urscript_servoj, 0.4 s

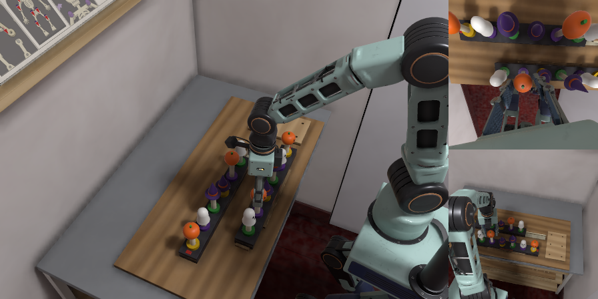R joints -34 10 -18 125 4 46 -13, 379 109 149, 0 1 -100, 43 -90 0, 52. Torso joints 284. Base. Camera 90 715 1035, 38 -57 -73, -84 -54 -1
servoj([-0.5891, 0.1669, -0.3128, 2.1843, 0.0784, 0.7984, -0.2218])
rq_move(159)
set_torso([0.284])
set_base([0.000, 0.000, 0.0000])

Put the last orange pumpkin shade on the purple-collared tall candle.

servoj([-0.5928, 0.1456, -0.3133, 2.1742, 0.0661, 0.8268, -0.2104])
